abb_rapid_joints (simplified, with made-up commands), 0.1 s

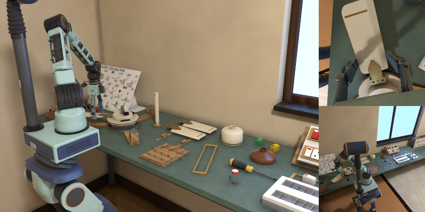R joints -67 34 -34 112 28 42 -104, 378 290 76, 0 0 -100, 86 51 0, 88. Torso joints 319. Base. Camera -651 -1167 689, 69 65 -31, 67 -74 -3
MoveAbsJ [-67.1,34.4,-33.9,111.8,28.1,42.0,-104.0], v10, fine, tool0;
g_MoveTo 88.4;
Set_torso [319.4];
Set_base [0.0,0.0,0.0];

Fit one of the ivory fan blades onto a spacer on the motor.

g_MoveTo 95.7;
